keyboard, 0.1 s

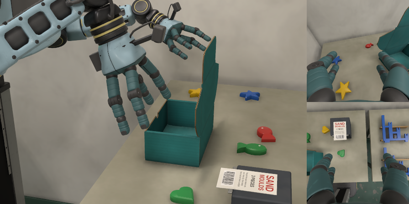R -16 311 726, 40 91 -12, -30 0 -95, 112, tips 19 -66 131, 19 66 131, -19 66 131, -19 -66 131. L 127 381 1371, 74 40 -54, -59 0 -81, 94, tips 19 55 131, 19 -56 131, -19 -56 131, -19 56 131. Base. Camera 1346, 0 38 92, 100 1 0

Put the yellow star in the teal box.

L> d1 f8 w4 i1 q3 j3 x7 thumb 0 -1 0 index 0 2 0 middle 0 2 0 ring 0 -2 0
